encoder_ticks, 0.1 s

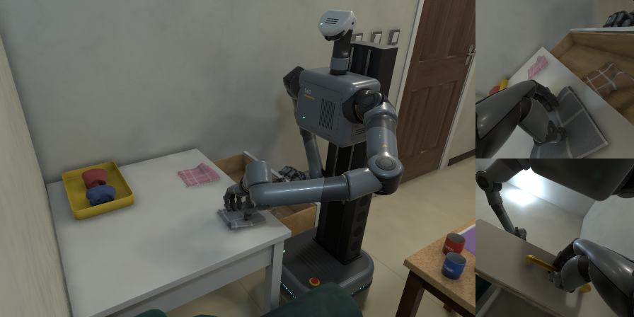R joints -38 33 -62 99 26 81 -36, 211 -78 695, 94 27 -18, 19 -1 98, 0, tips 17 45 121, 24 54 124, 6 47 123, -13 48 120. L joints 48 56 -53 81 -73 65 108, 548 123 798, 5 -1 -100, 3 100 -1, 44, tips 17 -17 124, 26 -77 124, 6 -77 125, -15 -77 121. Torso joints 551. Base. Camera 1042 924 1477, -46 -76 -46, -86 51 0
1619,2426,1346,3171,2341,2968,1635,0,17,45,121,24,54,124,6,47,123,-13,48,120,2589,2688,1449,2975,1218,2786,3277,44,17,-17,124,26,-77,124,6,-77,125,-15,-77,121,551,0,0,2048

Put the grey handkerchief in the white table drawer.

1616,2427,1345,3175,2339,2969,1633,0,21,70,108,23,38,116,6,41,120,-13,46,119,2567,2725,1464,2974,1237,2799,3243,43,17,-16,124,26,-76,124,6,-77,125,-15,-77,121,552,0,0,2048
